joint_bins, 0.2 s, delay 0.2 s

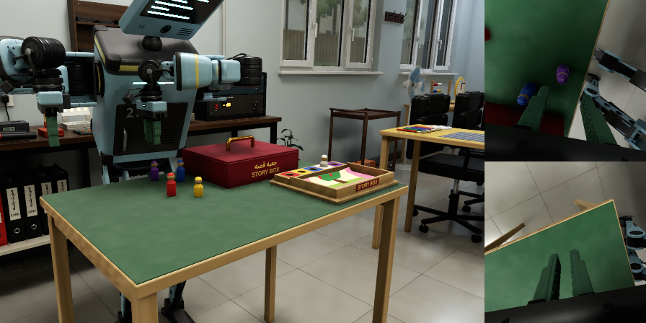R joints 118 67 -75 109 94 -102 -48, 469 -364 172, 0 1 -100, -100 -1 0, 15. L joints 125 1 -89 109 95 -89 28, 333 -75 131, -1 0 -100, -99 -17 1, 43. Torso joints 360. Base. Camera 1509 -438 343, -84 49 -23, 50 86 1

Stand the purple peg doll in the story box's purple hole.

128 128 128 128 128 128 128 34 120 127 114 126 116 139 128 99 129 128 128 128
